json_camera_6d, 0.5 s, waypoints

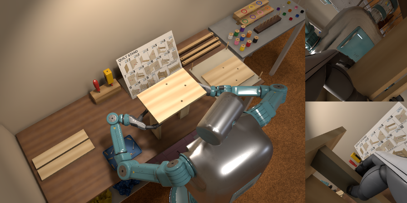R 199 -40 1575, -82 50 -28, -58 -69 45, 17, tips 14 29 124, 20 61 125, 5 62 125. L 9 81 1513, 82 -50 28, -57 -69 44, 90, tips 15 5 124, 21 -101 126, 5 -100 125. Base. Camera 2397, -2 -51 -86
{"right": {"position": [0.199, -0.040, 1.575], "rotation": [-0.028, -0.528, -0.849, -0.575, -0.686, 0.446], "gripper": 0.017, "thumb": [0.014, 0.029, 0.124], "index": [0.020, 0.061, 0.125], "middle": [0.005, 0.062, 0.125]}, "left": {"position": [0.009, 0.081, 1.513], "rotation": [0.030, 0.522, 0.852, -0.571, -0.691, 0.443], "gripper": 0.090, "thumb": [0.015, 0.005, 0.124], "index": [0.021, -0.101, 0.126], "middle": [0.005, -0.100, 0.125]}, "base": [0.000, 0.000, 0.000]}

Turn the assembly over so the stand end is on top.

{"right": {"position": [0.200, -0.040, 1.575], "rotation": [-0.031, -0.528, -0.849, -0.574, -0.686, 0.448], "gripper": 0.038, "thumb": [0.015, 0.020, 0.124], "index": [0.021, 0.073, 0.125], "middle": [0.004, 0.073, 0.125]}, "left": {"position": [0.009, 0.080, 1.512], "rotation": [0.027, 0.520, 0.854, -0.571, -0.693, 0.440], "gripper": 0.096, "thumb": [0.015, 0.012, 0.123], "index": [0.021, -0.106, 0.124], "middle": [0.005, -0.107, 0.125]}, "base": [0.000, 0.000, 0.000]}
